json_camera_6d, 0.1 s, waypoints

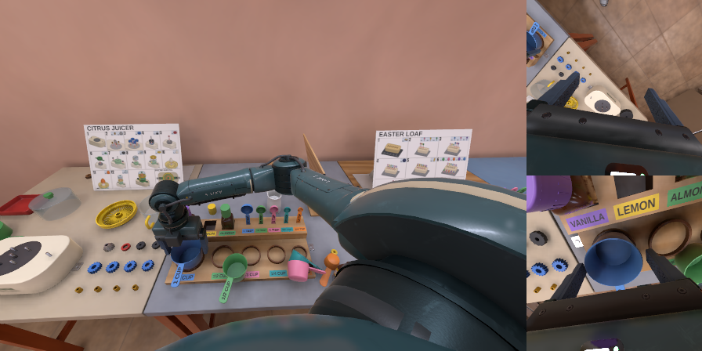R -230 223 529, -1 83 55, 100 -1 4, 101. L -505 130 105, 1 79 61, -77 39 -50, 110. Base. Head -40 38. Camera 568, 0 -79 -61
{"right": {"position": [-0.230, 0.223, 0.529], "rotation": [-0.038, -0.553, 0.832, 0.999, -0.013, 0.037], "gripper": 0.101}, "left": {"position": [-0.505, 0.130, 0.105], "rotation": [0.636, 0.464, -0.617, -0.772, 0.392, -0.501], "gripper": 0.110}, "base": [0.000, 0.000, 0.000], "head": [-0.690, 0.659]}

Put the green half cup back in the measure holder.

{"right": {"position": [-0.229, 0.204, 0.516], "rotation": [-0.037, -0.560, 0.828, 0.999, -0.015, 0.035], "gripper": 0.101}, "left": {"position": [-0.504, 0.130, 0.105], "rotation": [0.637, 0.472, -0.609, -0.771, 0.390, -0.503], "gripper": 0.110}, "base": [0.000, 0.000, 0.000], "head": [-0.674, 0.659]}
